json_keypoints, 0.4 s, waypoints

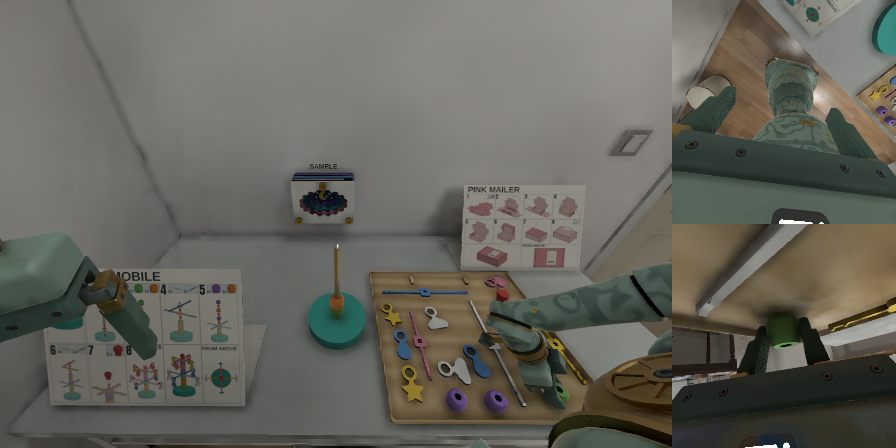R 109 -565 25, -57 -36 -74, 53 -85 0, 36. L 325 124 398, 0 0 -100, 0 -100 0, 110. Base. Head -27 34. Camera 136 -41 616, 73 -38 -57, -46 -89 0
{"right": {"points": [177.2, -521.4, 113.9, 94.1, -540.7, 25.0, 124.1, -588.5, 25.2]}, "left": {"points": [325.9, 123.4, 518.3, 325.5, 58.7, 398.1, 325.4, 188.7, 398.5]}, "base": [0.0, 0.0, 0.000], "head": [-0.478, 0.600]}

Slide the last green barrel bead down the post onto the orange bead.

{"right": {"points": [178.7, -520.2, 137.5, 98.0, -543.2, 48.6, 122.3, -582.7, 48.8]}, "left": {"points": [325.9, 123.2, 518.2, 325.5, 58.6, 398.0, 325.4, 188.6, 398.4]}, "base": [0.1, 0.0, 0.000]}
